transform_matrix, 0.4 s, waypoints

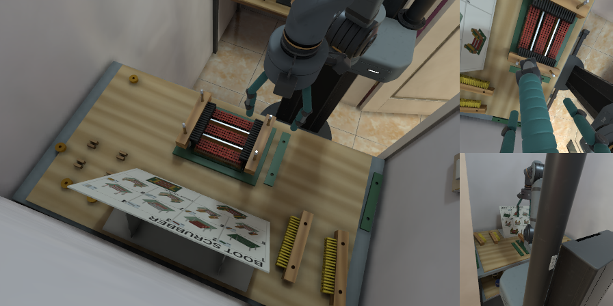R 501 -129 283, -1 -1 -100, -46 -89 1, 104. Base. Camera 886 -119 838, -40 -11 -91, -37 93 5
matrix: 0.886 -0.463 -0.010 0.501 -0.463 -0.886 -0.007 -0.129 -0.006 0.011 -1.000 0.283; gripper: 0.104
base: 0.000 0.000 0.000

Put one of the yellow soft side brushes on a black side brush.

matrix: 0.982 -0.191 -0.006 0.619 -0.191 -0.982 -0.005 -0.044 -0.005 0.006 -1.000 0.263
